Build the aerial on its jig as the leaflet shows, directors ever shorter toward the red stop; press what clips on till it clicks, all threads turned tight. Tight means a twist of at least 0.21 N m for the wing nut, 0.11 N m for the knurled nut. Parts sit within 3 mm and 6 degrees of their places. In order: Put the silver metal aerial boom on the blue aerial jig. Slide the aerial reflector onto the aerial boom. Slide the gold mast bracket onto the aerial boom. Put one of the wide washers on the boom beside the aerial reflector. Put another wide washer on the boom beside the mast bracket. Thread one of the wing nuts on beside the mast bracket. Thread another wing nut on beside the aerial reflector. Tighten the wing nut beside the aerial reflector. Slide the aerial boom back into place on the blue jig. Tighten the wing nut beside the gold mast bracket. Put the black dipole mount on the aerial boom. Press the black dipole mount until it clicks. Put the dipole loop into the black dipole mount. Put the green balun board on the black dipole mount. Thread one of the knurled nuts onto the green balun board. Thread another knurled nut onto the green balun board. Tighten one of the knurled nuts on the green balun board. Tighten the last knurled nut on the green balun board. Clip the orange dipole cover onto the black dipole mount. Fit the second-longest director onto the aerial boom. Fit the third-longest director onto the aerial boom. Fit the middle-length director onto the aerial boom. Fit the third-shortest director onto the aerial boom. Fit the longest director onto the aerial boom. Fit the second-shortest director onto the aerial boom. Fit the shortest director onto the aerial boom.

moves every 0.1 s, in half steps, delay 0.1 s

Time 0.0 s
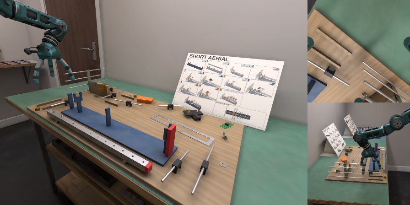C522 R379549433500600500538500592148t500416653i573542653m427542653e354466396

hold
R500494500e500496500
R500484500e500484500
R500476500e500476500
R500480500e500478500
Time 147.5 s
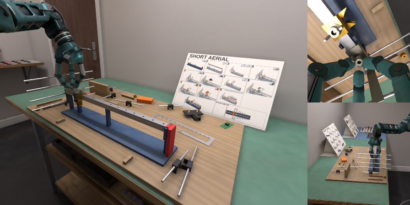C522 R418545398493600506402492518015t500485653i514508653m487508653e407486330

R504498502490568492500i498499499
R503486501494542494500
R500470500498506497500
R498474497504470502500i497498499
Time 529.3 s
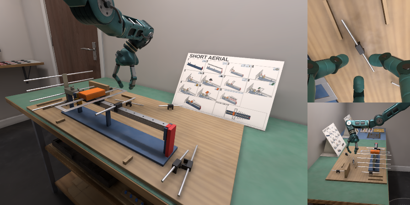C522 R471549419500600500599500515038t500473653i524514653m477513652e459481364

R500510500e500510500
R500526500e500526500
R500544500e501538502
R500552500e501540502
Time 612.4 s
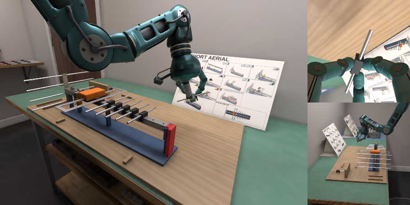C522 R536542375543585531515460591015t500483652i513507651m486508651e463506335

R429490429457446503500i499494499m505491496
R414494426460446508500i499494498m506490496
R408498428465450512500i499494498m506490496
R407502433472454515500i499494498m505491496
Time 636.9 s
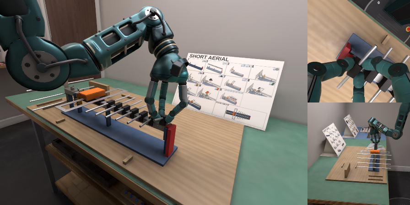C522 R508546339493597479411503545015t500483652i512507652m486508652e446513323

R495506492522500486500i496494497m501495498
R496508493524500485500i496494497m501495499
R499510498519500488500i496494497m501495499
R500506500509500492500i496494497m501495499
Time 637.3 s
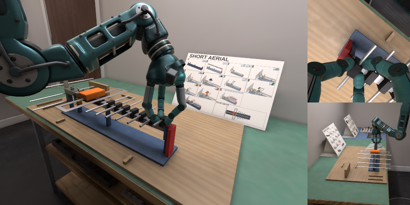C522 R507547338501600492411504546015t500483652i512507652m486508651e439514317

Ri496494498m501495499
R499502503502500499500i495493497m502494499
Rt500510495i494492496m502494498
R501502502t500511495i493491495m503493497
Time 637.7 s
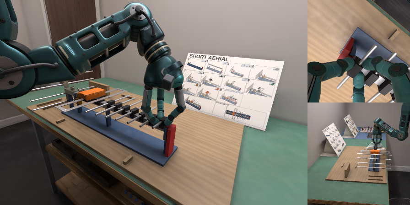C522 R507548338504600497411505546015t500483652i513507652m487508651e437514315

R500500500i493491495m503493497
Ri493491495m503493497
Ri493491496m503493498
Ri494491496m503493498
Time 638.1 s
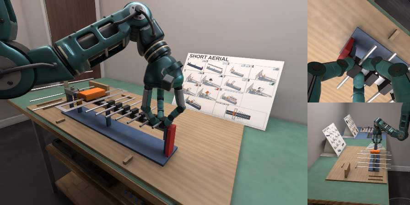C522 R507548338504600497411505546015t500483652i512507651m487508651e436514315

R500500500i494491496m503493498
Ri494491495m503493497
Ri494491495m503493497
Ri494491495m503493497
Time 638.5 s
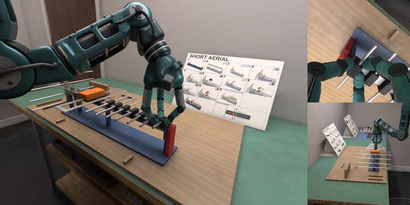C522 R507548338504600497411505546014t500483652i512507651m487508651e436514315

Rt500510495i494493496m503495498
Rt500505498i497496498m501497499
Rt500499500i500500501m500500501
Ri501500500m499501500
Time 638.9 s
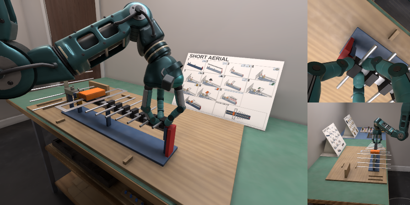C522 R507548338504600497411505546015t500482652i512507652m487508651e436514315

Rt500499500i501501500m498501500
Rt500499500i502501500m497502500
Rt500498500i503502500m497502500
Rt500498499
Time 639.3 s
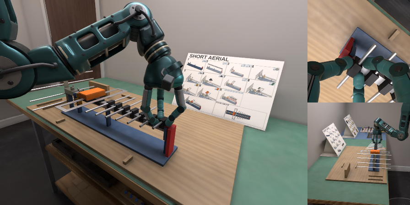C522 R507548338504600497411505546020t500480652i514508652m485509651e436514315

Rt500499499m498501500
hold
Rm498501500
R500490500502500503500
R501478502504500507500t500498501m496502502
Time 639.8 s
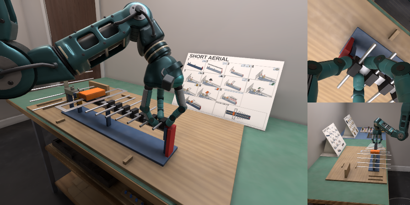C522 R507547338503600498411504546024t500479651i516509652m482510651e437514315

R507476503506500506500t500503501i497498501m501500502
R509484504505500504500m502499501
R508494502t500505500i496498500m504498500
Rt500505500i495497500m505497500
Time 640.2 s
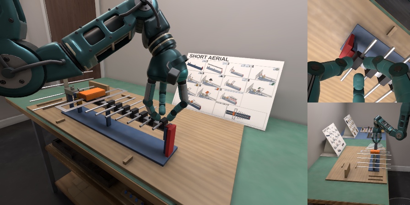C522 R508544339500600501411500546021t500481652i514508653m482510653e440514317

R501504502t500505500i495497500
R500512500t500505500i495497500m505497500
R500518500t500505500i495497500m505497500
R501522502t500505500i496497500m505497500
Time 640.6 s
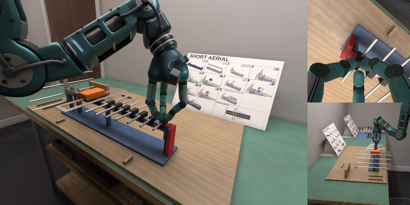C522 R508545338500600501411500546009t500488652i508505652m487508653e440514317

R504524502t500505500i497498501m501499499
Rt500503500i500500501m503498498
R505512504t500493500i509505501m499501498
R505494504t500485499i516509501m494504498
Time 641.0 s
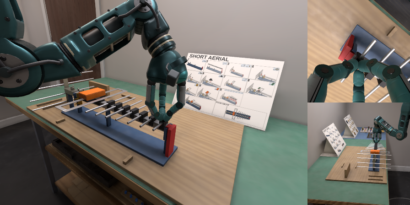C522 R508545338501600501411500546005t500491653i506504652m487507654e440514317

R505486504t500477499i523514501m487507498
Rt500484499
Rt500495500i506503500m494503500
R496498498t500502501i498499500m499501501
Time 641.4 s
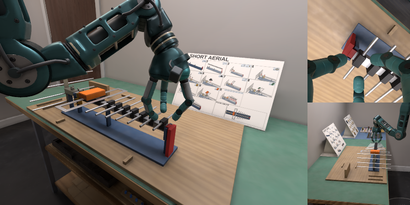C522 R509543339500600501411500546043t500469652i527516652m476514651e441514318

hold
hold
Rt500501500
R503500501
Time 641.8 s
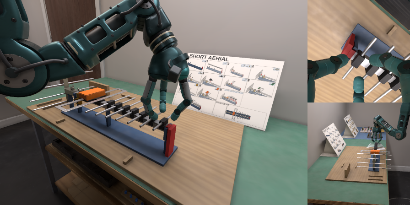C522 R508543339500600501411500546039t500472653i524514652m476514652e441514317

hold
hold
hold
R502498499
R503482501
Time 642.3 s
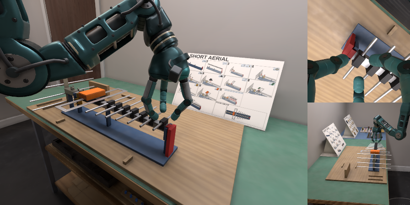C522 R509543339500600501411500546039t500473653i524514652m476514652e441514318

R504462502499500498500t500497500i503501500m498501500
R509440504501500494500t500491500i507504500m493504500
R518428506504500491500t500486500i512507500m488507500
R526424507505500485500t500488500i511506500m488507500
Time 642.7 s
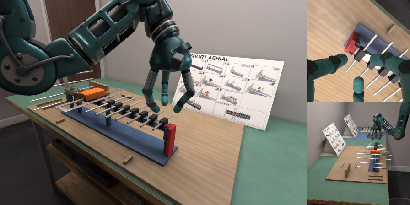C522 R510534339503600501411502546049t500466653i528516652m472516652e446513320

R530426510504500483500
R530434510505500485500
R526444507504500488500
R520456506503500489500
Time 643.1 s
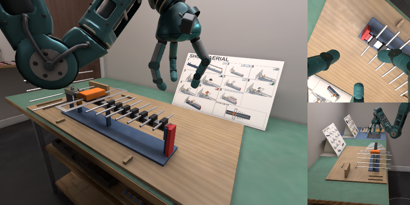C522 R516519341514599505412510546070t500457653i537521652m462522652e454511325

R515466505502500492500
R508480502501500494500
R503492501
hold
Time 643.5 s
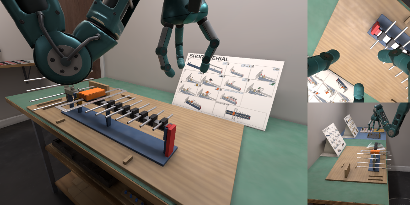C522 R519513342519598506412514546070t500457653i537521652m462522652e457510326

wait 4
R497500499
hold
hold
hold
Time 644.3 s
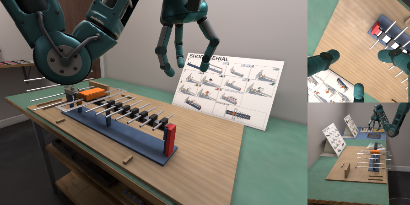C522 R519513342519598506413514546070t500457653i537521652m462522652e456510326

hold
hold
hold
hold
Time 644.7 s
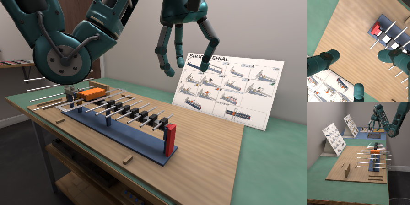C522 R519513342519598506413514546070t500457653i537521652m462522652e456510326

hold
hold
hold
hold
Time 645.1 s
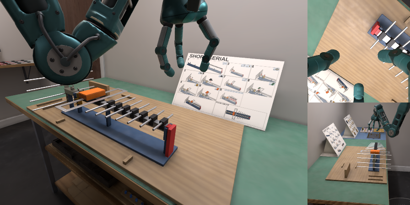C522 R519513342519598506413514546070t500457653i537521652m462522652e456510326

done
